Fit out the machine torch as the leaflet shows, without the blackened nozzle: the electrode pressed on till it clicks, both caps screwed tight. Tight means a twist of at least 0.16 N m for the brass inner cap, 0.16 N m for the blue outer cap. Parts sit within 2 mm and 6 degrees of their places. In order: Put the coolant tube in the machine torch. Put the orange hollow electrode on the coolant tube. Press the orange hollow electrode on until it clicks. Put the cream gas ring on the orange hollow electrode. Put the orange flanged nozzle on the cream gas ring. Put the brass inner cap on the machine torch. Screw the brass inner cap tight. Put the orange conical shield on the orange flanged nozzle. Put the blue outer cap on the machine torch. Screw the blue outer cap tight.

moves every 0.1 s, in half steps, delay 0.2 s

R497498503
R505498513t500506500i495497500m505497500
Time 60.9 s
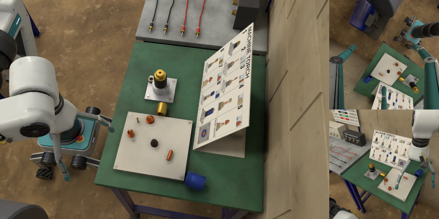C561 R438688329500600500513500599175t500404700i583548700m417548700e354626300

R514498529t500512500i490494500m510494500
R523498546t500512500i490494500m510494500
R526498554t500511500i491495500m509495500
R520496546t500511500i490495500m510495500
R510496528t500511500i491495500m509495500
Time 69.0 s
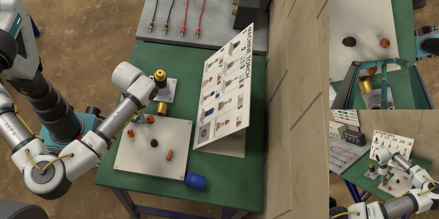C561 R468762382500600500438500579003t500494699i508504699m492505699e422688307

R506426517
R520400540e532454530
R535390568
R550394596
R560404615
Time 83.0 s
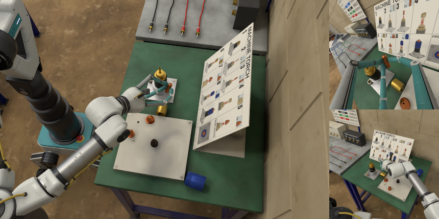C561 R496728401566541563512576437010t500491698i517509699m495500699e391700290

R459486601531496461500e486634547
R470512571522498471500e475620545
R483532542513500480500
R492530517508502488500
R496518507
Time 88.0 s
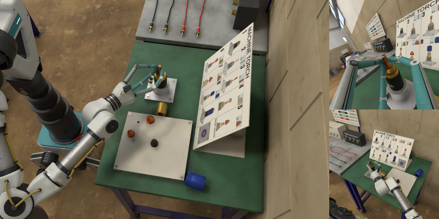C561 R489734422572506569539580454011t500491698i518509700m494500699e384732300

Rt500497500i502501500m498502500
Rt500492501i505504500m491507500
Rt500491501i506504500m486511500
Rt500493501i503503500m485513500
Ri499500500m488513501
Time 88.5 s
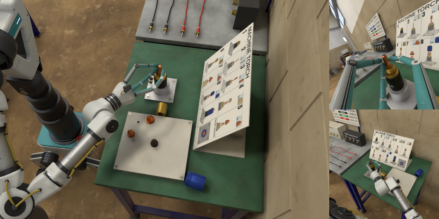C561 R489734422572506570539580454023t500483699i523512700m489502699e384732300

R499492501i497499500m492511501
R499468501t500499500i496498499m498508500
R500440500494500503500i496498500m500506501
R501416501485498510500m503503501
R502410504470498521500t500504500i497498500m502499500
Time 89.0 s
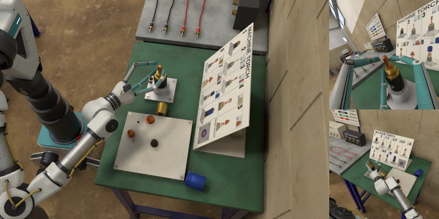C561 R489733422572506569538580454039t500478699i522513700m473515699e384731300

R502428507453498533500i495497500m503495500e596394491
R500448508443496538500t500504501i495497500m504495500e608402510
R499466507446494537500t500504500i495497500
R500476506455494531500t500505500i495497500m505497500
R499482504466496525500t500506500i495497500m505497500
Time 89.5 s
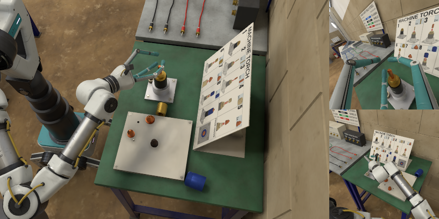C561 R490719422567537565525571434028t500483700i515508700m478513700e405712299

R500486506471496520500t500505500i495497500m505497500
R503490506475496518500t500505500i495497500m505497500
R506494505474496519500t500505500i495497500m505497500
R510496507470496524500t500505500i495497500m505497500
R510498510463494528500t500505500i496498500m505497500
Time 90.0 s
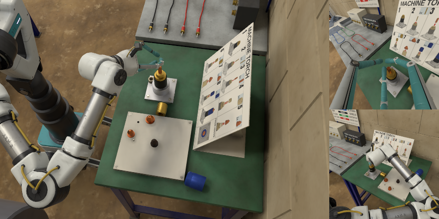C561 R490718422556562555516557419010t500491700i507504700m486509700e419702306

R512498511456492533500m505497500
R509500511452490537500m505497500
R510502512448490542500m505497500
R510504512445488547500m505497500
R512508514443486550500t500506498i493495497m505497498e577420629
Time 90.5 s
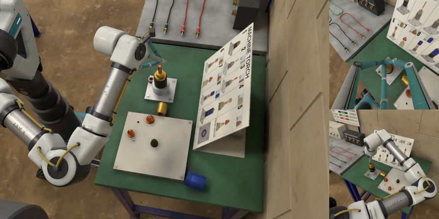C561 R491720422537586537510535407000t500495700i505504701m493504700e436690322

R509510514447488549500t500507498i492494497m506496497e561412622
R506514511458490537500t500506498i492495497m505497497e541418597
R503514506471494525500e521436563
R501516501e508464529
R499516499493498505500t500506498e502482510
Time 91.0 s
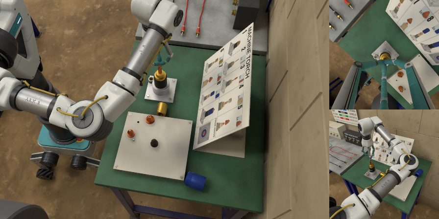C561 R491724423503600504513504401000t500496700i504504701m494504700e448673345

R499516499m506496498
R499518501i493495497
R497522503t500506497
R500524503t500505497
Ri493496498m506497498
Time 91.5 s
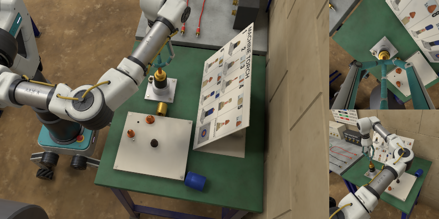C561 R491726422500600499514499401000t500495700i504503700m494503700e449670346

R500520503i493497498
R500512503t500506498
R497504503
R497496503
R497490503t500505498i494497498
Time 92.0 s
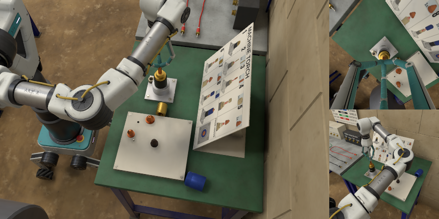C561 R491726422500600499514499401000t500495699i504503699m494503699e449670347

Ri494497498
hold
Ri494497498
hold
hold
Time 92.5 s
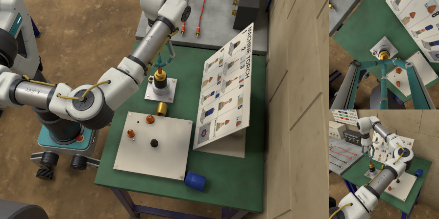C561 R491725422499600499514500401000t500495699i504504700m494503699e449670346

R490522510500486500500t500503499i495497498m505497498
R480550519500470500500t500494500i503502499m498501499
R469582528500444500500t500483500i514508500m488507500
R460614537500422503500t500478500i518510501m483508501
R455646543499408504500t500486500i518507504m479506504
R507502504499502501500t500497500i513502509m475500509
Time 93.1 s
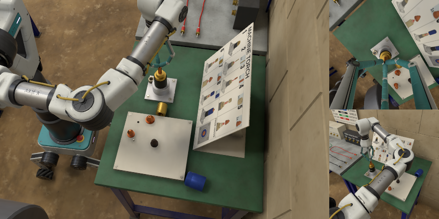C561 R489728424502600500533499405016t500483699i509512694m498510693e449672347

R516498501502520504500t500502500i513495514m471495514 B500500500
R514492494503518506500i515490518m497498502
Rt500501500i519489518m505499499
Ri521491512m507499498
Ri523493509m504499499
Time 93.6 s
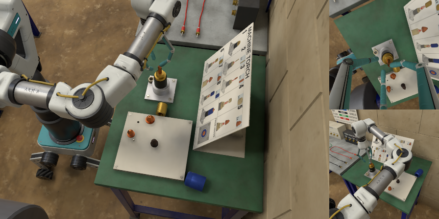C561 R489727425505600498542496410035t500476699i506518695m474512701e449671347

R499516504t500501500i525493507
R500516506i527493506
R499514507i530493506
R499512507i532493506
R499508504i511499500
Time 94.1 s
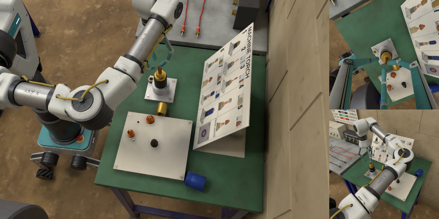C561 R489726424504600499541497409028t500477699i509512699m480511699e449671347

R496482502t500498500i490505496m498501500
R494466500i486506496
R488462508500490500500
R475466521499478501500i496502499
R463480534499462504500
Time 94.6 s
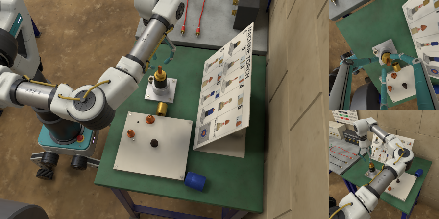C561 R489726425503600500542498409039t500475699i524512700m478512699e449670347

R456496541499452504500e504482520
R460520537500446506500e502488513
R470540527500444506500
R482562516502454504500
R492580509500468503500
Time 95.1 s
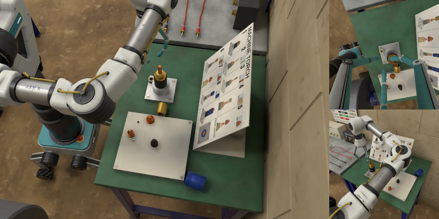C561 R482724431501600500567499426038t500475699i522513700m478512699e450667350

R496588504501482501500
R497592503
R496592502
R497592503500500500500
R499584501
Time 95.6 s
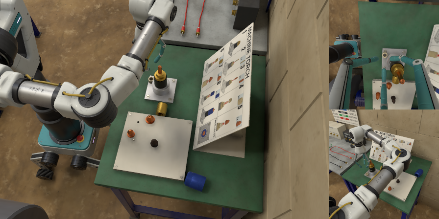C561 R480739432499600500580501440038t500475699i522513700m478512699e450675349

R499572501
R499548501
R497526500
hold
R497502503
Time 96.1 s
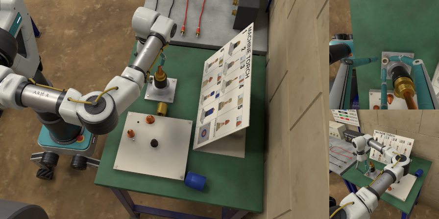C561 R480757432498600500580501440038t500475699i522513700m478512699e450684349

hold
hold
R499512501499500499500
R499524499500500497500t500502500i497498500m502499500
R497534497t500504500i495497500m504498500
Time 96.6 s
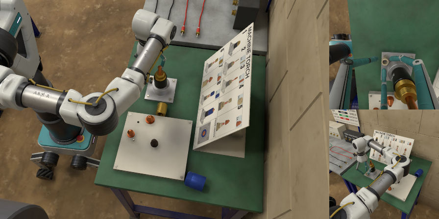C561 R480758432499600500580501440038t500475699i522513700m478512699e450684349

R499530499m504498500
R499520499t500504500i495497500m504498500
R499510501t500504500i495497500m504498500
Rt500504500i495497500m504498500
R497500503t500504501i500500499m500501500
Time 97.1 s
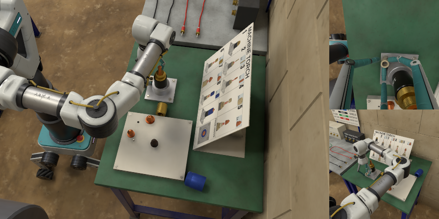C561 R480763432500600500580500440025t500481699i516509700m483510699e450687348

Rt500504501
Rt500501500
Rt500503498i492496498m507495498
Rt500506497i487493496m513492496
R499486501t500510496i484491495m516490494
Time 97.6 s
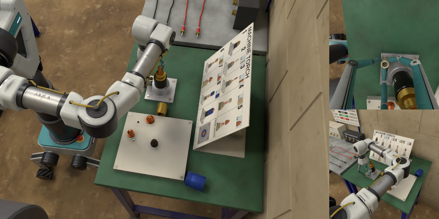C561 R480764432500600500580500440023t500485699i516509699m483510699e450687348

R499464501m516492495
R499434501i485493495
R497404503
R497380503i485494495
R497364503
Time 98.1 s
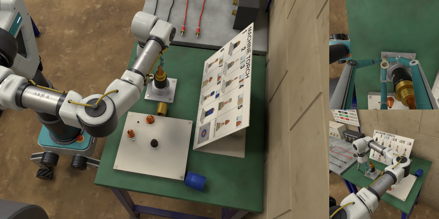C561 R480755432500600500580500440020t500486698i514507699m483509699e450683348

R504358496
R515360487
R531380472
R549412456
R552452453
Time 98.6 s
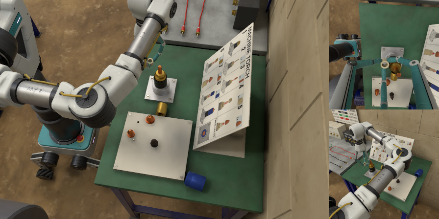C561 R482727430500600500580500440020t500486698i514508699m483509700e449669348

R541490462
R523510478
R510512493
R503506500499500499500
Rt500508498i485494495m516493494
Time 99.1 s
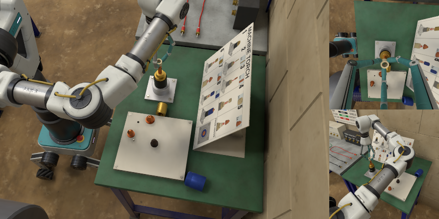C561 R490723422500600500580501440020t500486698i514508699m483509700e448667346

hold
hold
R497510503
R497522503
R497532503
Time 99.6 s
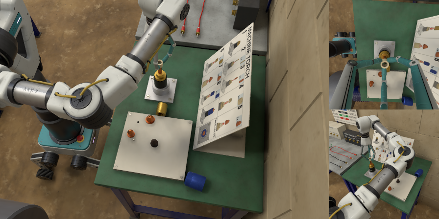C561 R490724422500600500580500440020t500486699i514508699m483509699e448667346

R499534501i484495495m516493494
R497536503
R497534503
R497532503
R497528503
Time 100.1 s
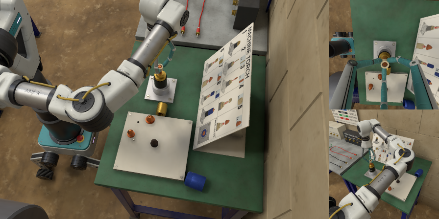C561 R490731422500600500580500440020t500487698i514508699m483510699e448671345

hold
R499508504
hold
hold
hold
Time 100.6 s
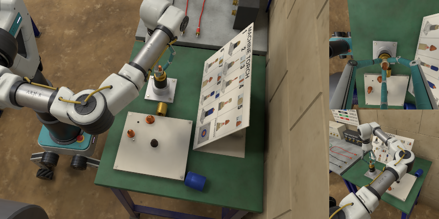C561 R490735422500600500580500440020t500487698i514509699m483510699e449673345

Rt500503499i492497498m509496497
Rt500500499i500500501m501500500
Rt500499500i501500500m499500500
R499498501t500498500i501501500m499501500
Rt500498500i502501499m499501499
Rt500497500i502501500m498501500
Rt500494501i504502500m496502500
Rt500494501i504502500m498501500
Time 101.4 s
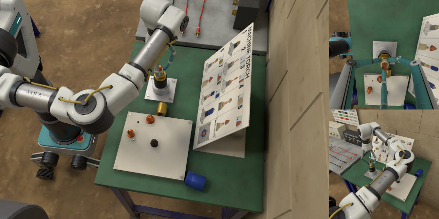C561 R490735422500600500580500440027t500483698i517510699m480511699e449673345

Rt500495501m501500500
hold
R497486503t500498500i501500500m501500500
R497462503
R496434499500502500500m499500500
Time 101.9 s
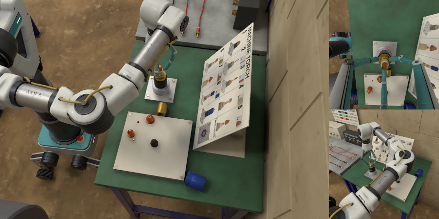C561 R490735422500600500580500440035t500476700i520512699m480512699e448673345

R491414489500506500500
R477426466500510500500
R462458432500516500500
R447502404500524500500e454504400
R439536386500530500500
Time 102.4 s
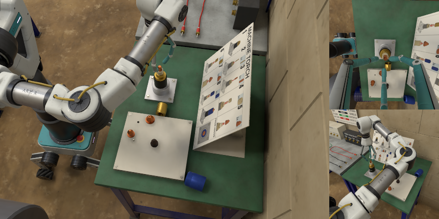C561 R488722417500600500577500436036t500476699i521512699m479512699e446667340

R436558381499536501500
R434568379499538501500
R433570381499538501500
R433570381499538501500
R435570385499534501500
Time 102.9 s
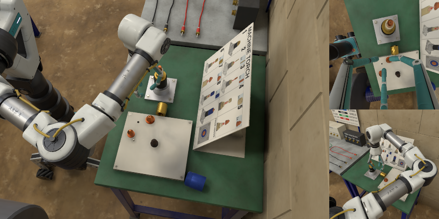C561 R475733392501600500559500419036t500476699i521512699m479512699e431673316

R441570393499530501500
R450566413499524501500
R465558441500516500500
R479542467500510500500
R490524488
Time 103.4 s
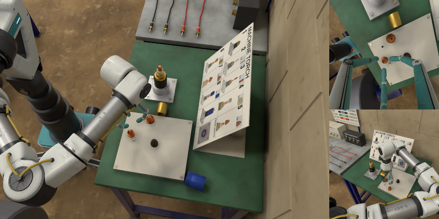C561 R463747371500600500541500409036t500476699i521512699m479512699e413681299

hold
hold
hold
R499514501
R499530501e496506499
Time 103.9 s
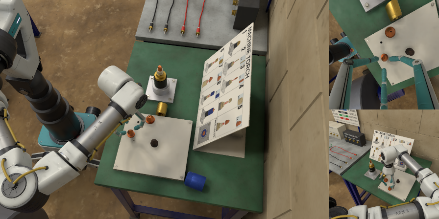C561 R462751369500600500539500408036t500476699i521512699m479512699e411682298

R499544501
R500548503500500500500t500503500i498499500m502499500
R497546503t500505500i496498500m504498500
R499538501i496498500m504498500
R499524501t500505500i496498500m504498500
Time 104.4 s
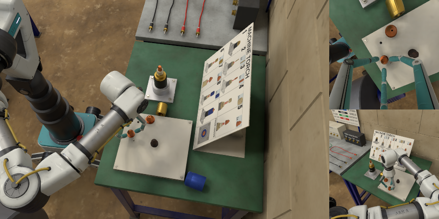C561 R462759369500600500539500408031t500479699i519511699m481511699e411685298

Rt500505500i496498500m504498500
Rt500505500i496498500m504498500
Rt500505500i496498500m504498500
Rt500503499i497498499m504498499
Rt500506497i492495496m509495496
Rt500510496i486492494m514492494
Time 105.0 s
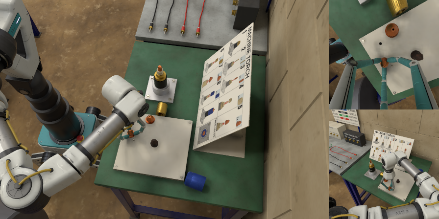C561 R462762369500600500539500408020t500485700i514509700m485509700e411686298

hold
R499482504
R502458510
R511428526
R525404553
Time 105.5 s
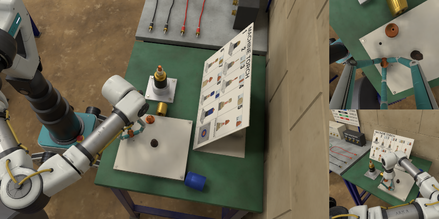C561 R462761369500600500539500408018t500486699i514508699m486508699e411686298

R541394582
R555398605e591454576
R560406621
R564414628
R565416631
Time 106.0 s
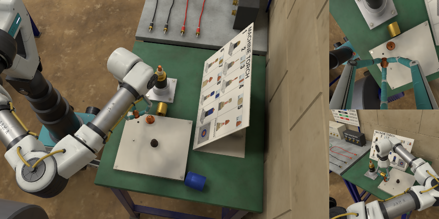C561 R471741386500600500539500408018t500486699i514508699m486508699e426677310

R566418632
R564422628
R560430621
R551452601i486494495m513492495
R535482574
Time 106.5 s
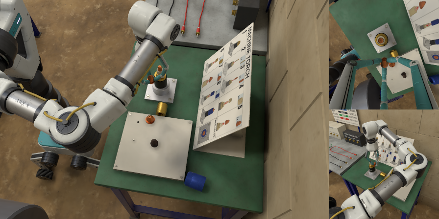C561 R486724412499600500539500408018t500486699i514508699m486508699e444668336

R522502544
R508508521
hold
hold
hold
